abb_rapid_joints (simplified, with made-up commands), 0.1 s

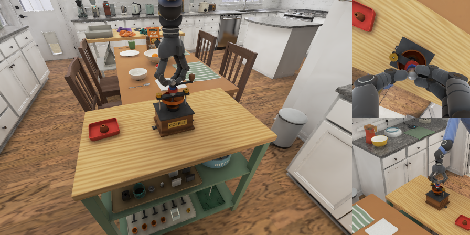R joints 148 4 -147 100 -32 49 -129, 760 -16 224, -1 -1 -100, 66 -75 0, 15, tips 0 -20 159, 15 18 161, -15 18 161. Torso joints 498. Base. Head -3 38. Camera 142 -6 526, 79 -3 -62, -4 -100 0
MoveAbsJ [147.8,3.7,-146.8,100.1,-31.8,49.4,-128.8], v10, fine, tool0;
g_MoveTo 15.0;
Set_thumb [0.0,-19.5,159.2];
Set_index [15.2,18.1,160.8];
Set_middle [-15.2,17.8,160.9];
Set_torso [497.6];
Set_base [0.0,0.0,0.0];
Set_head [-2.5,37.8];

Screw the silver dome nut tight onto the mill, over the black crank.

g_MoveTo 0.0;
Set_thumb [0.0,-11.5,154.2];
Set_index [15.2,11.1,156.8];
Set_middle [-15.2,10.8,156.9];
Set_head [-2.4,37.9];
